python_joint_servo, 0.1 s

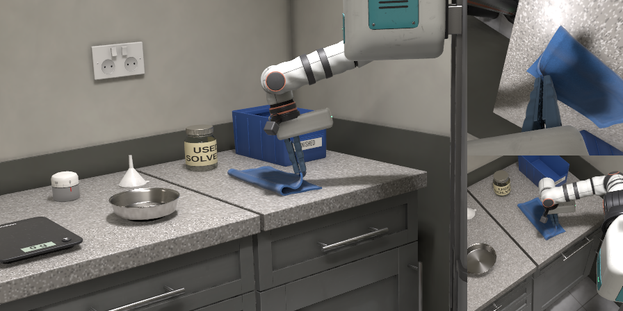R joints -22 61 100 63 -86 97, 252 -424 50, -23 7 -97, 97 3 -23, 3. Torso joints 931. Camera 68 1323 476, 18 -96 -22, -98 -18 -5
arm.servo_j([-0.391, 1.061, 1.752, 1.107, -1.493, 1.696])
arm.gripper.move(0.003)
torso.move(0.931)

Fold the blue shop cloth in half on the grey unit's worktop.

arm.servo_j([-0.397, 1.066, 1.762, 1.122, -1.471, 1.716])
arm.gripper.move(0.000)
